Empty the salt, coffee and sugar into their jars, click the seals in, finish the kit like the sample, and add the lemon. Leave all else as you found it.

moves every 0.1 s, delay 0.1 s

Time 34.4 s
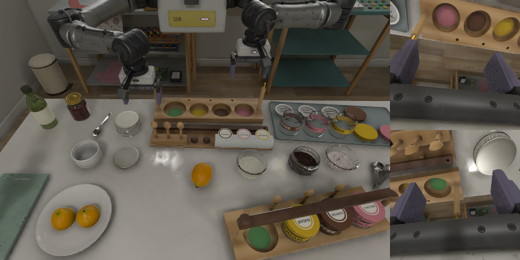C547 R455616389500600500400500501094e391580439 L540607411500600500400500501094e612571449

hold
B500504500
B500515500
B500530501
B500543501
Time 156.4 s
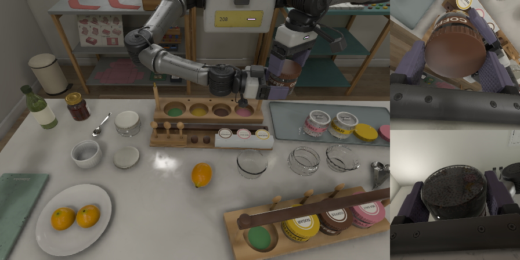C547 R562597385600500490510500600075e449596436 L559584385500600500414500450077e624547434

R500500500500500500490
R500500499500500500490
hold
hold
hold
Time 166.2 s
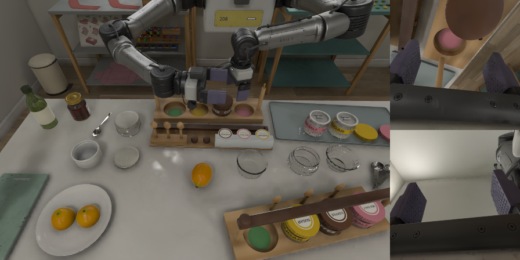C547 R519596382599500488512500599094e424595452 L536626414500600500470500595090e616567428

L552481491500469500500
L552482490500469500500
L553488490500468500500e543491519
L553495490500467500500e542494521
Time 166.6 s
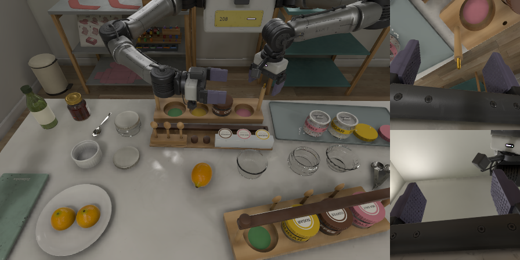C547 R519596382599500488512500599094e424595452 L559618411500600500430500572090e637562434

L553503491500468500500e539501521
L553508491501468499500e538505522
L554512490501468499500e536506523
L554513490500468500500
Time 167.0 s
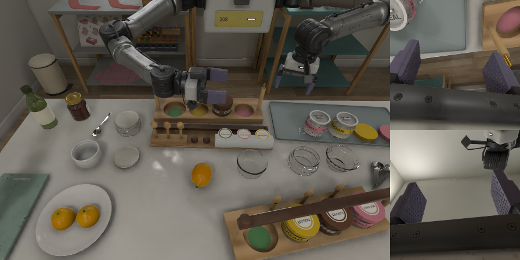C547 R519596382599500488512500599094e424595452 L582618407500600500405500530090e655562444

L554513490499468500500
L554514490500468499500
L554513490500468499500
L553513490500468500500e521507521
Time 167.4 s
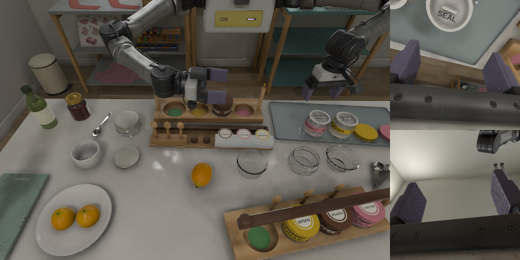C547 R519596382599500488512500599094e424595452 L606624402500600500402500481090e668566454

L553514490500468500500e519505521
L554513490500468499500e517506520
L554513491500468499500e514507517
L554513490499467500500e512507515
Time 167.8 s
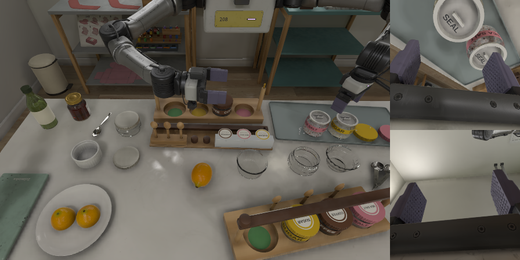C547 R519597382599500488512500599094e424595452 L629630398500600501422500438090e677569463

L553513490499468500500e510508513
L553513491500468499500e507506510
L552513491500469499500
L548511490500471500500
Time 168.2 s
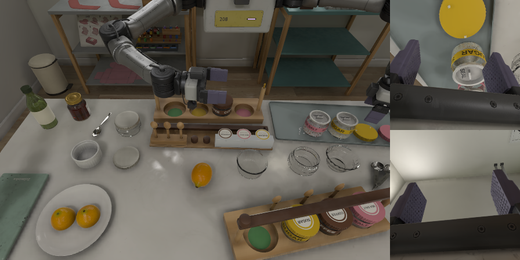C547 R519596382599500488512500599094e424595452 L653636394500600500461500408090e681572469

L538509493500477500500
L525506495500485499500
L512503498499493499500
hold
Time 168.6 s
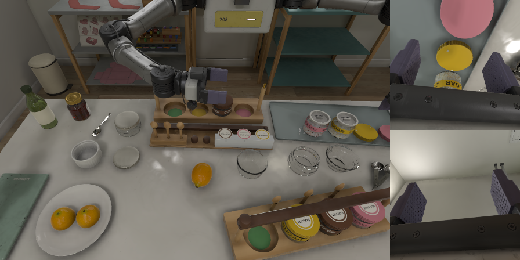C547 R520596382599500488512500599094e424595452 L670640391500600501495501400090e682575470

hold
hold
hold
hold
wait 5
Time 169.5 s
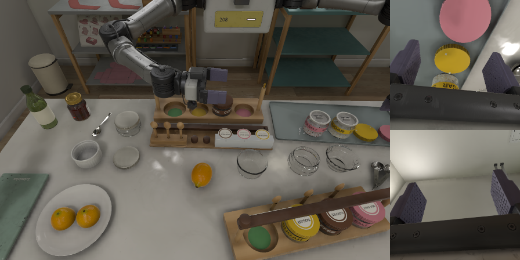C547 R519596382599500488512500599094e424595452 L671640391500600500496500400090e682575470

L503505498
L508511496501501500500
L511519495
L512524494500501500500
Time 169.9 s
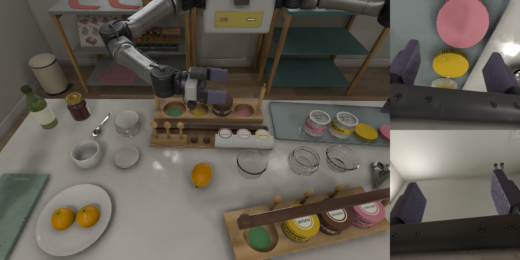C547 R519596382599500488512500599094e424595452 L673643390500600501496501400090e681576469

L511526495
L508523497500501500500e495508494
L504516498e496505496
L501510499e497502496
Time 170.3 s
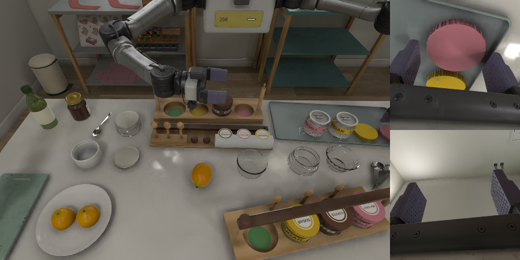C547 R519596382599500488512500599094e424595452 L677653388500600501494501400090e679580466

L500505500
hold
hold
L500499500500500500460
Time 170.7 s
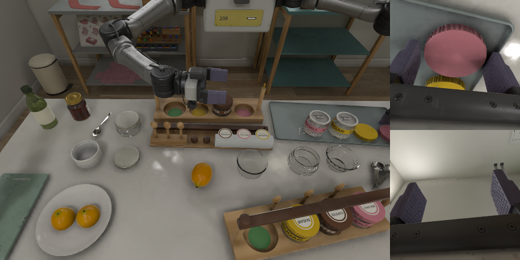C547 R519596382599500488512500599094e424594452 L677655388500600501494501400090e678581465

L500499500500500500460
L500500500500500500460
hold
hold
L500500500500500500460
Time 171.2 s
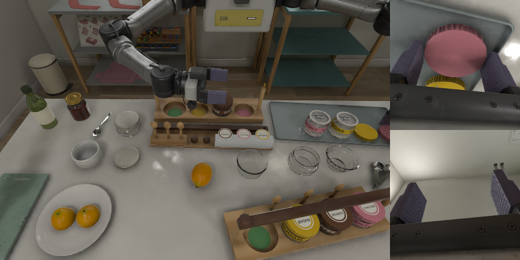C547 R519596382599500488512500599094e424594452 L677655388500600501494501400079e678581465

L500500500500500500490
L500500500500500500490
L500500500500500500490
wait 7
L500493500
L500485500
L497475501
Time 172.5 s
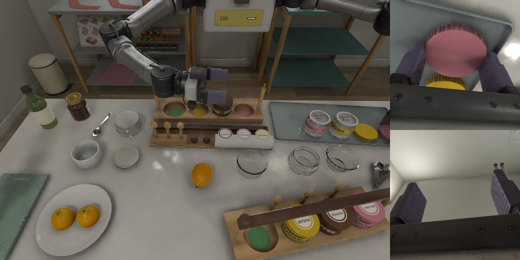C547 R519596382599500488512500599094e424594452 L677654388500600501494501400077e678581465

L491468503
L481463506
L473463510
L464468514
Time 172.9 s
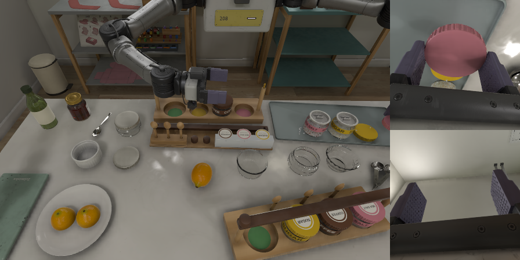C547 R519596382599500488512500599094e424594452 L673641390500600500494500400077e681575469

L457473517500500501500e504485508
L452479518
L450485519
L448491520
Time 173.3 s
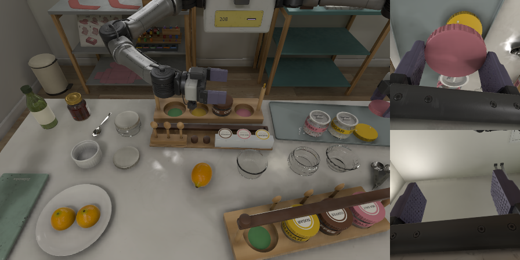C547 R519597382599500488512500599094e424595452 L655629396500600500494500400077e683570472

L448496520
L447499520e492494489
L447501520
L447501520
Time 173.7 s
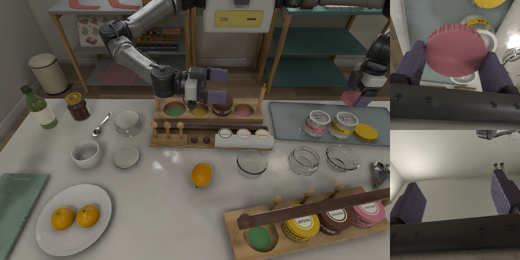C547 R519596382599500488512500599094e424595452 L633626405500600500494500400077e681568470

L448501519
L455503517
L464505514
L475505510e490497488
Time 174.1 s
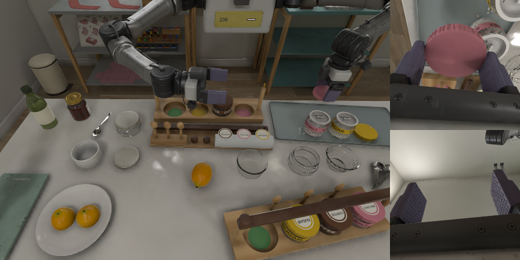C547 R519596382599500488512500599094e424595452 L611627413500600500494500400077e675567462

L486505506
L494503502
hold
hold
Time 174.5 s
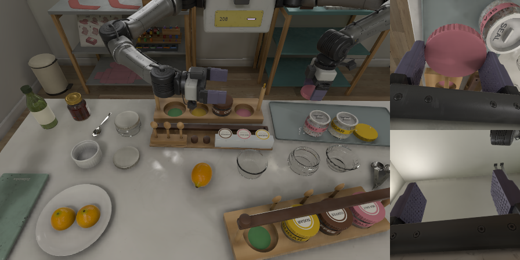C547 R519596382599500488512500599094e424595452 L604629416500600500494500400077e672566458

hold
hold
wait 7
L509507483494500500500
L516514467488500500500
